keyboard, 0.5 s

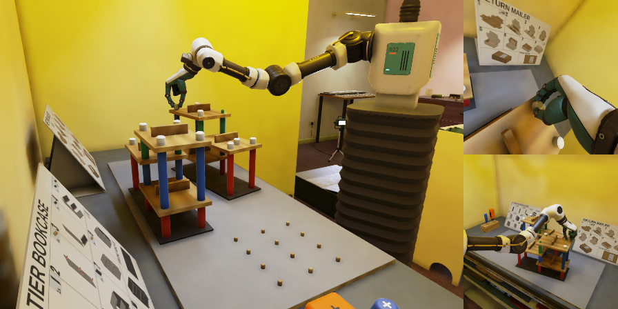R -210 168 1195, 0 100 1, -94 0 33, 13, tips 15 32 124, 24 58 126, 7 61 126, -10 40 59, -21 40 54. Base. Camera 450, 0 30 96, 100 -1 0

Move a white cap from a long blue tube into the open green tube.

> d18 r40 s9 q3 x13 ring -1 2 -1 little 0 1 -1
